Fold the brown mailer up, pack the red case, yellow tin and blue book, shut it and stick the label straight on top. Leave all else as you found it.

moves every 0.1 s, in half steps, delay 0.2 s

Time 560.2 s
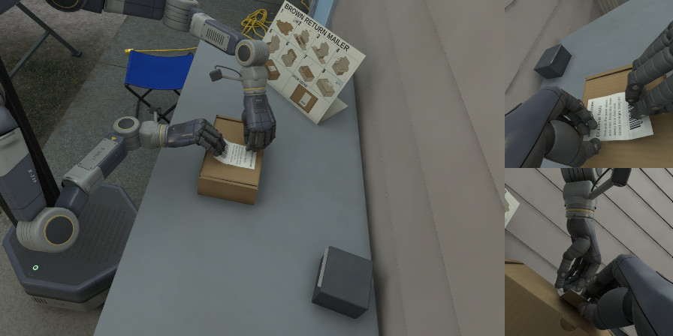C550 R508684412585553494553415503000t515540624i521551625m503549625r488546621l473549609e422683340 L527686417498600494466505594011t515466624i521440625m504440626r488439622l472437609e470646501

hold
R498498500t499512495i500492497m501495497r500498499 Lm499499500
R498494500t499504499i500497499m500498499r500499500
R498492500t500499500i500501500m500501500r500501500l500501500 Lt501501501
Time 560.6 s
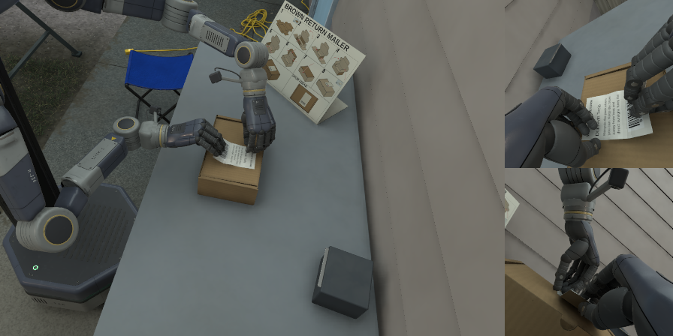C550 R508684412585553494553415503000t515540624i521551625m503550626r488546621l473549609e422683340 L527687416498600493466506594011t514466624i521440625m504440625r488439622l472437609e470647501

R496492501t500498500i500503500m500503500r500503500l500503500 Lm500499501
R492492501t500497500i500505500m500504500r500504500l500504500 Lm500499501
R486492500t500496500i500505500m500505500r500505500l499505500 L496508499t501502501
R473494501t500491500i500509500m500511500r500509500l499513500
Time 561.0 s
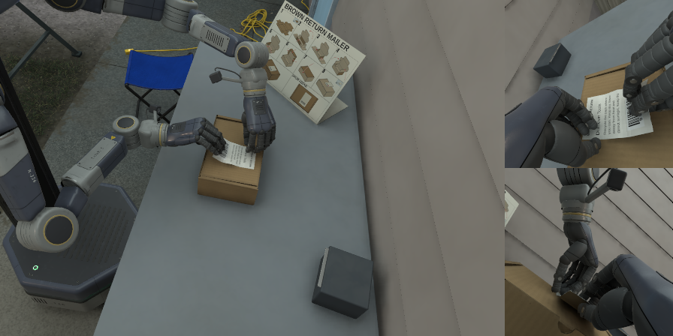C550 R508683412585553494553415503000t515538624i521552625m503551626r488547621l473550609e422683340 L527687416498600494466505594011t515466624i521440625m504440625r488439622l472437609e470646501

R459496501t500491499r500513501
R453498502t500491499m501506500l500508500 Lt500502500
R455500500500500502500m501502500l500504500
R463506504501502504500
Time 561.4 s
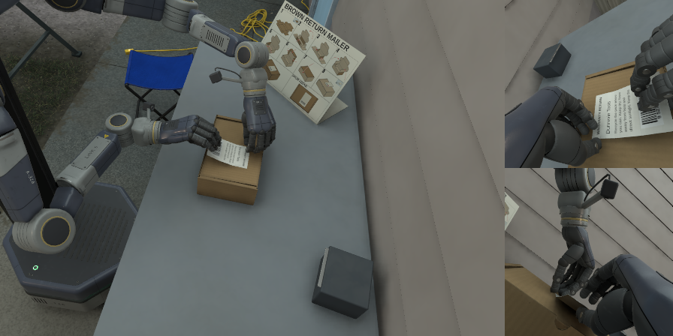C550 R504682412585553494553415502011t515532624i521559625m503558625r488554620l472558609e420684339 L527687416498600494466505594011t515466625i521440625m504439626r488439622l472437609e470646501

R471512505503504509500l500501500
R472524509505508515500t500500501r500501500 Lm501500499
R472534511506510521500t500501501e486522530 Lt500502501m501500500
R469536513506510523500t500501501
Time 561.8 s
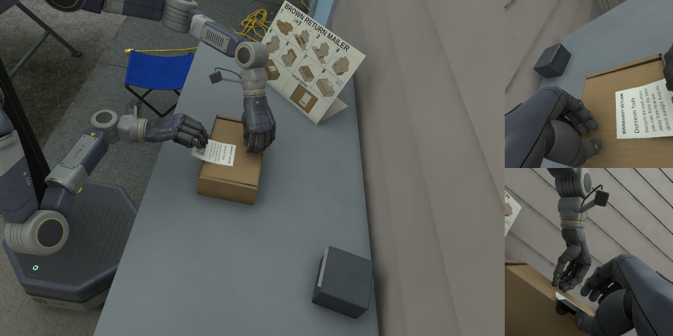C550 R494684413583556494556417501022t515525623i521562625m504562625r488562622l472565609e416686340 L527687416498600494466505594012t515466624i521440625m504439625r488439622l472437609e470646501

R474534512506510521500 Lt497502500
R489528506505506515500t499499501 Lt495503500
R510522500t500503500 Lt495503500m499500500
R521518498500502502500t500504500
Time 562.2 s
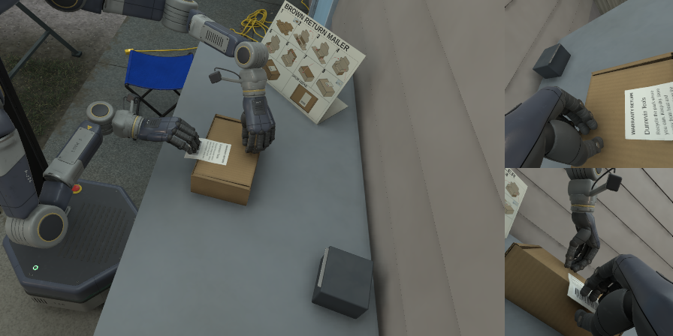C550 R488692415572568491568427492020t515528624i521562625m504562625r488563622l472565609e412691346 L527687416498600494466505594011t518466624i521440625m505439625r488439622l472437609e470646501

R523514498 Lt496502500
R514510499 Lt499496499i500502499m500501499
Lt501492498i500504499m500502499
Lt502489497i500505498m501503499
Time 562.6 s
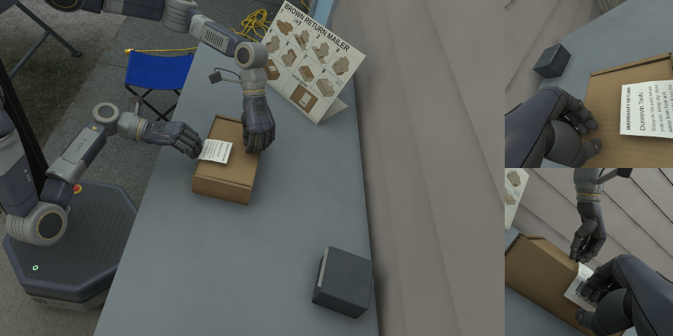C550 R491696415570570490570429491016t515531625i521562625m504561625r488563622l472565609e412692348 L527687416498600494466505594011t514466624i521440625m504440625r488439622l472437609e470647501

R502500498m500503501 Lt502489496i500505498
Rt500496499i500504500m500508501r500504500l500504500 Lt501494498i500503499
R494500499500502500500t500495500i500505500m500510502r500505500l500505500 Lt500510503i500495502m500497502
R486500501500504498500i500505500m500512502 Lm499496503
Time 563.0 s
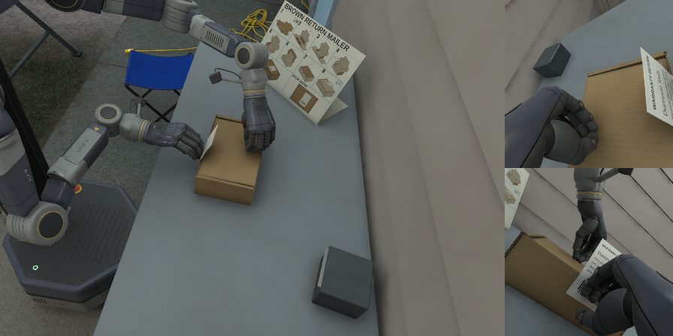C550 R492696415570570490570429491015t515531625i521562625m504560624r488563622l472565609e412692348 L527687416498600494466506594000t515457621i521445623m504442624r488439622l472437609e470647501

R485500503499504494500m500509501 Lm499495503
R487500502499502494500m500501500 Lt499508502m499494503
R490498500499500494500m500497499 Lt499507502
R492496501499500492500m500496499 Lt499508502m500493502
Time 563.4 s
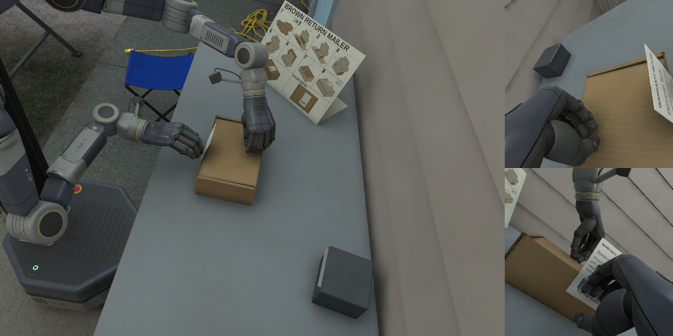C550 R490696415571569488568428489028t515527625i521567625m504571626r488568622l472569609e411692349 L527687416498600493466506594005t516462623i521440625m504443624r488439622l472437609e470647501

R492494501499500492500 Lt499508502m500493502
R491494503499500492500 Lt499508502m500494502
R494492501497500491500m500499500
R496492501497500491500 Lt499508502m500496502
